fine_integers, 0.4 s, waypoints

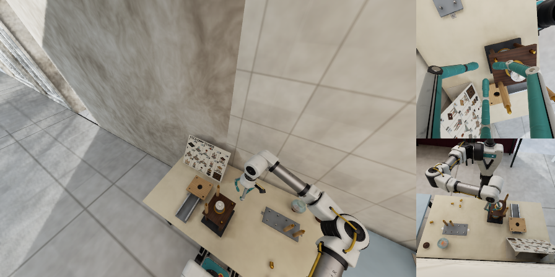R 456 38 334, -2 3 -100, -66 75 3, 34, tips 0 -24 200, 20 11 199, -21 12 200. Base. Camera 60 36 1149, 60 35 -71, 50 -87 0
45553,3820,33382,11146,-29309,-552,3436,0,-2369,19989,2000,1146,19944,-2068,1217,19962,0,0,0

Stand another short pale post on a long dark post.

48105,-11431,27269,11138,-29294,-251,3351,0,-2362,19992,1945,1081,19894,-2072,1231,19956,-1,-1,0
